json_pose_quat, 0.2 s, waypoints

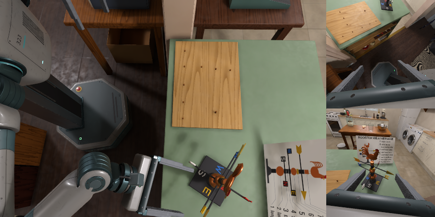R 584 -607 1143, 74 -31 -59, -41 -91 -3, 110. L 358 58 1129, 7 -43 -90, -64 -71 29, 128. Base. Camera 571 -558 1780, -1 30 -95, 99 -15 -6
{"right": {"position": [0.584, -0.607, 1.143], "rotation": [0.083, 0.872, -0.191, 0.443], "gripper": 0.110}, "left": {"position": [0.358, 0.058, 1.129], "rotation": [0.196, 0.919, -0.324, 0.106], "gripper": 0.128}, "base": [0.000, 0.000, 0.000]}

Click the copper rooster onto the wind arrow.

{"done": true}
